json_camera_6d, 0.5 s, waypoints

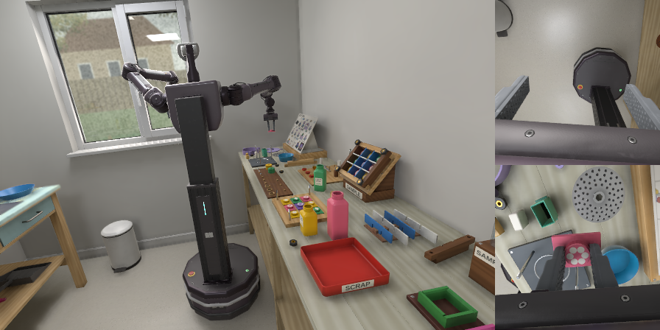R 190 -284 1966, 10 95 29, 99 -7 -11, 28. L -527 -368 1858, 10 95 29, 99 -9 -6, 110. Base. Camera 552, -10 -95 -30
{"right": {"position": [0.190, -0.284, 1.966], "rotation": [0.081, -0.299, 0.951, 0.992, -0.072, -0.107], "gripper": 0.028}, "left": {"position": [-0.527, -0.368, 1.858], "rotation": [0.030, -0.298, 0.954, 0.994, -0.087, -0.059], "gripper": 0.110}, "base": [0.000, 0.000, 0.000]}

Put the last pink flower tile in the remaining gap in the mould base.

{"right": {"position": [0.190, -0.283, 1.967], "rotation": [0.081, -0.300, 0.951, 0.992, -0.072, -0.107], "gripper": 0.023}, "left": {"position": [-0.526, -0.368, 1.859], "rotation": [0.030, -0.298, 0.954, 0.995, -0.087, -0.059], "gripper": 0.110}, "base": [-0.014, -0.003, -0.286]}
